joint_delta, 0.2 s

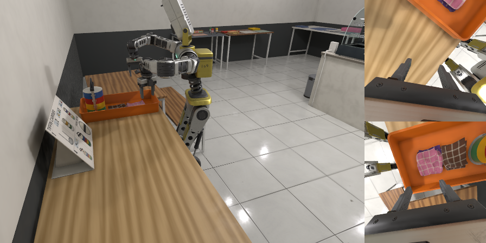R joints 103 43 -96 110 103 -85 -36, 404 -133 247, -2 10 -100, 98 22 0, 70. L joints 107 59 -107 134 94 -78 17, 322 182 203, 5 -7 -100, -84 -54 0, 69. Torso joints 447. Base. Camera 275 1588 760, -11 -87 -48, -99 13 0

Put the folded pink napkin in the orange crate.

done
